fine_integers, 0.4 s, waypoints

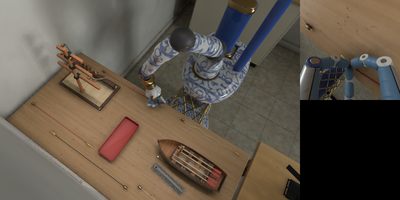R 345 -132 25, 2 44 -90, -1 -90 -45, 6, tips 0 -12 130, 10 4 132, -10 4 132. Base. Camera 883 90 1152, -42 -22 -88, -55 83 6
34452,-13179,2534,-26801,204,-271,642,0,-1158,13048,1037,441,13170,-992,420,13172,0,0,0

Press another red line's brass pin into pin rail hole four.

34404,-13169,3846,-26724,166,-160,0,0,-1128,13030,535,347,12871,-529,357,12940,39,53,-6
